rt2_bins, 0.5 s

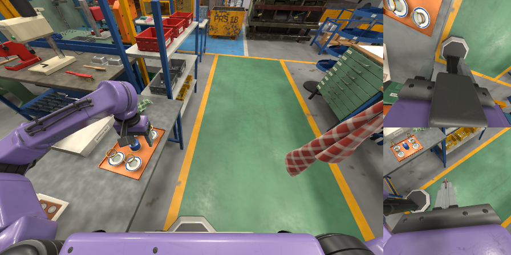R 367 -511 1398, 54 45 -71, 73 -68 12, 2. L 398 190 1132, 0 0 -100, -1 -100 0, 57. Base. Head 0 50. Camera 128 -1 1541, 64 0 -77, 0 -100 0

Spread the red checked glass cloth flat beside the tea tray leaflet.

0 129 128 128 128 128 129 250 127 129 128 128 128 130 100 129 128 156 128 128
